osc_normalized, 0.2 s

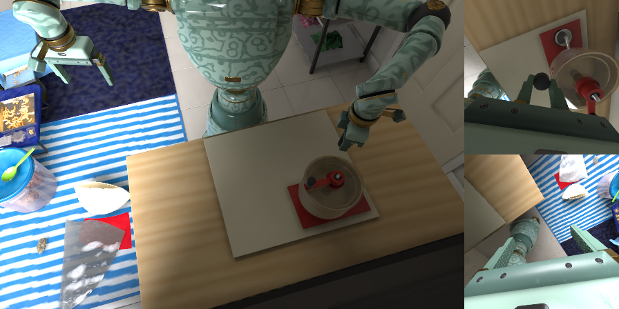R 405 -353 375, 0 0 -100, 0 -100 0, 110. L 466 345 227, 0 -1 -100, 98 -21 0, 30. Base. Camera 888 82 940, -45 -6 -89, -8 100 -3

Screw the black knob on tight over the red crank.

[0.000, 0.000, 0.000, 0.000, 0.000, 0.000, -1.00, 0.262, -0.067, 0.155, 0.006, 0.002, 0.335, 0.56, 0.000, 0.000, 0.000]
